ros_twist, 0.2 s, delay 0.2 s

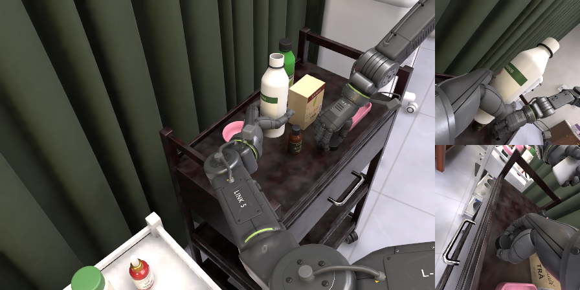R 466 -121 733, 0 0 -100, 50 87 0, 26, tips 13 20 104, 18 59 105, 3 57 105, -11 52 102, -23 54 91. L 541 -3 906, -54 -84 -4, -84 54 2, 15, tips 13 -25 102, 17 -61 105, 3 -44 103, -10 -58 102, -24 -58 91. Camera 296 541 1440, 42 -53 -73, -83 -55 -8

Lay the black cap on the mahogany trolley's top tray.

right_twist: {linear: {x: 0.000, y: 0.000, z: 0.000}, angular: {x: 0.00, y: 0.00, z: 0.00}}
right_gripper: {position: 0.036}
right_thumb: {thumb_x: 0.000, thumb_y: -0.023, thumb_z: 0.000}
right_index: {index_x: 0.000, index_y: 0.022, index_z: 0.000}
right_middle: {middle_x: 0.000, middle_y: 0.025, middle_z: 0.000}
right_ring: {ring_x: 0.000, ring_y: 0.031, ring_z: 0.000}
right_little: {little_x: 0.000, little_y: 0.037, little_z: 0.000}
left_twist: {linear: {x: 0.000, y: 0.000, z: 0.000}, angular: {x: 0.00, y: 0.00, z: 0.00}}
left_gripper: {position: 0.001}
left_thumb: {thumb_x: 0.000, thumb_y: 0.000, thumb_z: 0.000}
left_index: {index_x: 0.000, index_y: 0.000, index_z: 0.000}
left_middle: {middle_x: 0.000, middle_y: 0.000, middle_z: 0.000}
left_ring: {ring_x: 0.000, ring_y: 0.000, ring_z: 0.000}
left_little: {little_x: 0.000, little_y: 0.000, little_z: 0.000}
